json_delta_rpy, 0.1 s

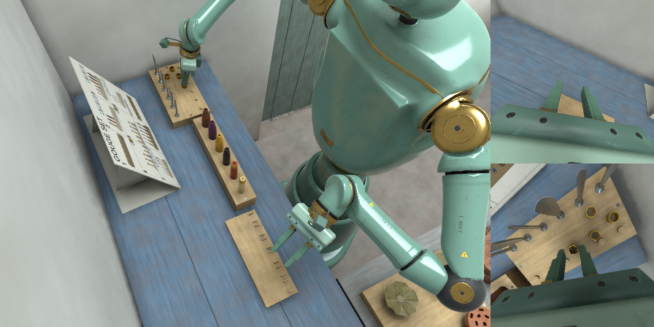R 403 -499 837, 20 -7 -98, -35 -94 -1, 26. L 438 246 965, 78 19 -60, 25 -97 1, 36. Base. Camera 688 425 1814, -28 -45 -85, -89 45 6

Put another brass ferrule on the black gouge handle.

{"right": {"position": {"x": -0.2, "y": -0.2, "z": -6.0}}}
